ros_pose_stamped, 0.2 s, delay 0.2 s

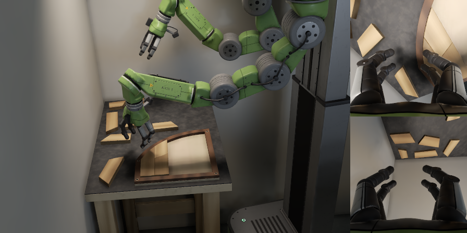R 524 -321 279, 51 -10 -85, 19 98 0, 60, tips 18 -38 147, 18 38 147, -18 38 147, -18 -38 147. L 627 43 81, 0 -19 -98, -64 76 -15, 60, tips 18 37 146, 18 -38 146, -18 -38 147, -18 38 147. Base. Camera 715 1393 910, -15 -86 -49, -98 20 -6
right_pose: {position: {x: 0.5244, y: -0.3211, z: 0.2785}, orientation: {x: 0.091, y: 0.958, z: -0.024, w: 0.270}}
right_gripper: {position: 0.0604}
right_thumb: {thumb_x: 0.0184, thumb_y: -0.0385, thumb_z: 0.1467}
right_index: {index_x: 0.0184, index_y: 0.0379, index_z: 0.1467}
right_middle: {middle_x: -0.0184, middle_y: 0.0379, middle_z: 0.1467}
right_ring: {ring_x: -0.0184, ring_y: -0.0379, ring_z: 0.1467}
left_pose: {position: {x: 0.6272, y: 0.0430, z: 0.0811}, orientation: {x: 0.338, y: -0.936, z: 0.091, w: 0.030}}
left_gripper: {position: 0.0596}
left_thumb: {thumb_x: 0.0184, thumb_y: 0.0375, thumb_z: 0.1462}
left_index: {index_x: 0.0184, index_y: -0.0381, index_z: 0.1462}
left_middle: {middle_x: -0.0184, middle_y: -0.0382, middle_z: 0.1466}
left_ring: {ring_x: -0.0184, ring_y: 0.0376, ring_z: 0.1468}
base: {forward: 0.0000, left: 0.0000, turn_left: 0.000}

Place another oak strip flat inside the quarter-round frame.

right_pose: {position: {x: 0.5233, y: -0.3214, z: 0.2791}, orientation: {x: 0.091, y: 0.958, z: -0.023, w: 0.270}}
right_gripper: {position: 0.0607}
right_thumb: {thumb_x: 0.0184, thumb_y: -0.0384, thumb_z: 0.1467}
right_index: {index_x: 0.0184, index_y: 0.0378, index_z: 0.1468}
right_middle: {middle_x: -0.0184, middle_y: 0.0378, middle_z: 0.1468}
right_ring: {ring_x: -0.0184, ring_y: -0.0378, ring_z: 0.1468}
left_pose: {position: {x: 0.6786, y: -0.0404, z: 0.0725}, orientation: {x: 0.080, y: -0.985, z: 0.022, w: -0.152}}
left_gripper: {position: 0.0602}
left_thumb: {thumb_x: 0.0184, thumb_y: 0.0369, thumb_z: 0.1463}
left_index: {index_x: 0.0184, index_y: -0.0385, index_z: 0.1462}
left_middle: {middle_x: -0.0184, middle_y: -0.0386, middle_z: 0.1466}
left_ring: {ring_x: -0.0184, ring_y: 0.0380, ring_z: 0.1468}
